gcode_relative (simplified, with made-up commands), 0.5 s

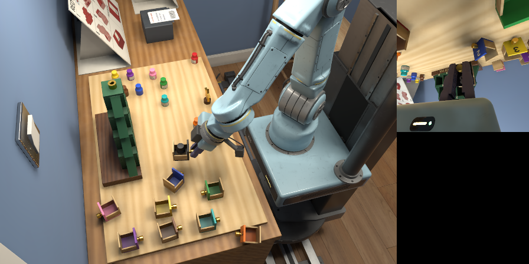R 425 101 894, 45 -12 -88, 26 97 0, 11. Camera 552 618 1678, -16 -59 -79, -97 25 0

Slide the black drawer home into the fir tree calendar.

G91 G1 X38.2 Y-76.0 Z-16.4 A0.3 B0.3 C8.5 S0.0
